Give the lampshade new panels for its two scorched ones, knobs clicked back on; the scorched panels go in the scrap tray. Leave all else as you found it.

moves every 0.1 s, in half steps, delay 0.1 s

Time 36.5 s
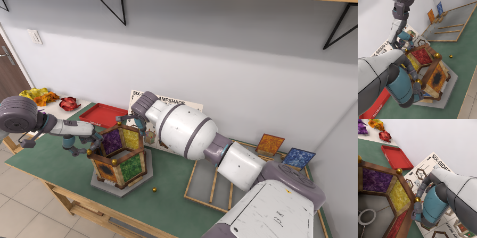C538 R462637395498600505470494595005t524538633i529571635m509556579e560587294 L417631358504600503420505440004t525460633i527428636m509444578e295603289

L500498503
hold
L500500503
hold
L498490501
L497472503
R500506500 L481466506
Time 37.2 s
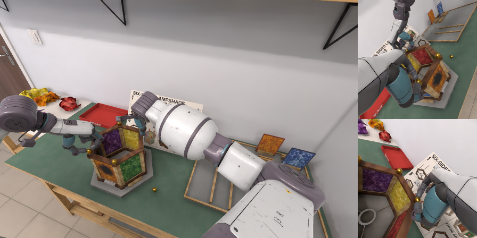C538 R462637395498600505470494595005t524538633i529571635m509556579e560587294 L417629358504600503420505440004t525460633i527428636m509444578e295602290

R500502500 L454478511
R500500500 L425492517
L404500520
L398512522
R500500500t503514494 L402530521
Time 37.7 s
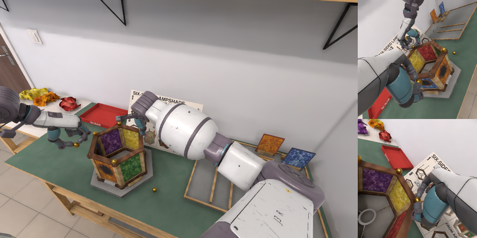C538 R462636395498600505470494595005t524538633i529571635m509556579e560587294 L399625362504600504420505440004t525460633i527428636m509444578e280589282

L422556517t500493497i502507497
L446582514t500492496i502508496
L472600508t500490495i502509495
L490606504t500489495i501511494
L501608502t501488494i502512493
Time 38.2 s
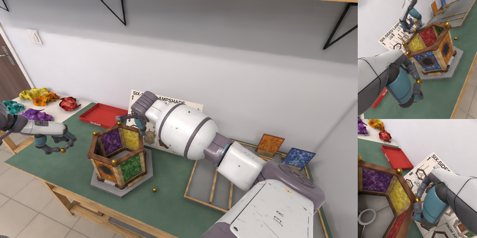C538 R462636395498600505470494595004t525538633i529571635m509556579e560587294 L384645365504600503420505440004t524460632i528428636m509444578e276588274

L507608499t501487494i502513493
L507606499t502485494i503514493
L507606499
L504592499
L504566499
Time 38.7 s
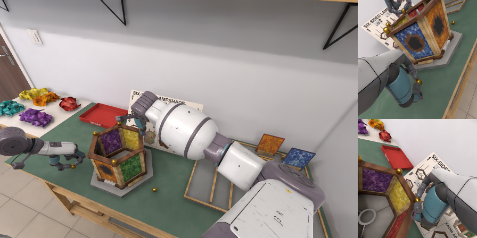C538 R462636395499600505470494595005t525538633i529571635m509556579e560587294 L385673365504600503420505440003t524460633i528428636m509444578e283600271

L501536502
L502516499
hold
hold
hold
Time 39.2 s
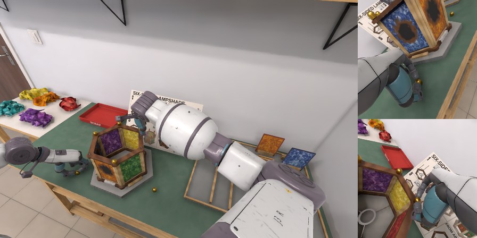C538 R462636395499600505470494595005t525538633i529571635m509556579e560587294 L386680365504600503420506440003t524460633i529428637m509444578e284602270

hold
L499504498t501489495i501512494
L500506500t500496498i500504498
Lt500501500i500499500
hold
Lt500501500i500498501
